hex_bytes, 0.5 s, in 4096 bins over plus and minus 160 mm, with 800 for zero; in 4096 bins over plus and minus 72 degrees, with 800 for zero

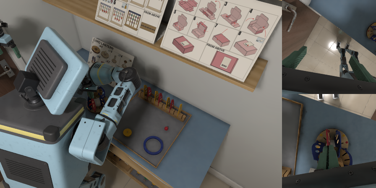R -324 986 817, 1 100 0, -99 1 11, 3. L -747 694 889, -1 100 0, 97 1 -26, 110. Base. Camera 1157, 0 76 65, 100 0 0

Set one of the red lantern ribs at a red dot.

7B880E804800800800FFF800800800800800800000800800800
